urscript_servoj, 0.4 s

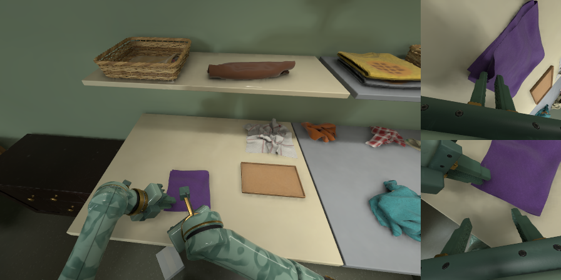R joints 21 3 -69 116 39 -111 65, 296 100 878, 36 35 -86, 69 -72 -1, 70. L joints -9 10 -1 126 65 -100 -99, 360 171 848, 37 -46 -81, 51 -62 59, 15. Torso joints 367. Base. Head 6 46. Camera 136 8 1405, 69 7 -72, 10 -99 0
servoj([0.3695, 0.0531, -1.1991, 2.0244, 0.6733, -1.9454, 1.1328]) # right
rq_move(92) # right
servoj([-0.1636, 0.1801, -0.0209, 2.2018, 1.1357, -1.7441, -1.7333]) # left
rq_move(220) # left
set_torso([0.367])
set_base([0.000, 0.000, 0.0000])
set_head([0.1006, 0.8001])

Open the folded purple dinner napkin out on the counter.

servoj([-0.1627, 0.1843, -0.0221, 2.1981, 1.1363, -1.7479, -1.7298]) # left
set_base([0.000, 0.000, -0.0001])
